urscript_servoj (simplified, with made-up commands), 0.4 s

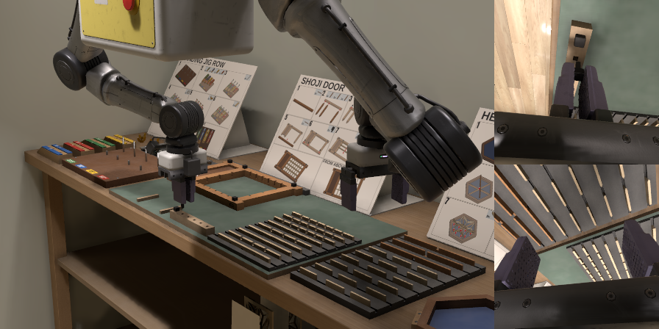R joints 14 47 -51 128 39 -95 -15, 303 -221 153, 0 0 -100, -96 26 0, 94. L joints 6 53 -74 129 20 -79 -15, 164 216 72, 0 0 -100, 100 0 0, 10. Torso joints 625. Base. Camera -652 -1125 581, 57 78 -27, 80 -59 -1
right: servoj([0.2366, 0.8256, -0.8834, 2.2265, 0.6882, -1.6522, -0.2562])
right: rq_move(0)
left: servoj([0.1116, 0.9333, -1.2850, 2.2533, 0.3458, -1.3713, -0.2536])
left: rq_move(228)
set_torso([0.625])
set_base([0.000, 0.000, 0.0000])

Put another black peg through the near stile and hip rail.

left: servoj([0.1920, 1.1145, -1.2076, 2.2524, 0.5445, -1.2517, -0.3728])
left: rq_move(255)
set_base([0.000, 0.000, -0.0003])
